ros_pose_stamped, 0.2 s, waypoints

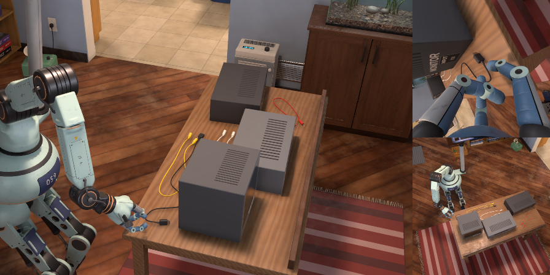R 489 -123 66, 58 47 -66, -71 -10 -69, 29, tips 0 28 102, 17 10 147, -17 10 146. Base. Camera 995 -1275 1307, -21 78 -58, 96 28 3
pose: {position: {x: 0.4886, y: -0.1234, z: 0.0660}, orientation: {x: -0.735, y: 0.540, z: -0.104, w: 0.397}}
gripper: {position: 0.0287}
thumb: {thumb_x: 0.0000, thumb_y: 0.0282, thumb_z: 0.1025}
index: {index_x: 0.0171, index_y: 0.0095, index_z: 0.1468}
middle: {middle_x: -0.0167, middle_y: 0.0096, middle_z: 0.1464}
base: {forward: 0.0000, left: 0.0000, turn_left: 0.000}

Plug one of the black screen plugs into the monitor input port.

pose: {position: {x: 0.5003, y: -0.1052, z: 0.0491}, orientation: {x: -0.735, y: 0.540, z: -0.101, w: 0.398}}
gripper: {position: 0.0295}
thumb: {thumb_x: 0.0000, thumb_y: 0.0281, thumb_z: 0.1019}
index: {index_x: 0.0165, index_y: 0.0094, index_z: 0.1460}
middle: {middle_x: -0.0172, middle_y: 0.0091, middle_z: 0.1467}
base: {forward: -0.0003, left: -0.0001, turn_left: 0.000}
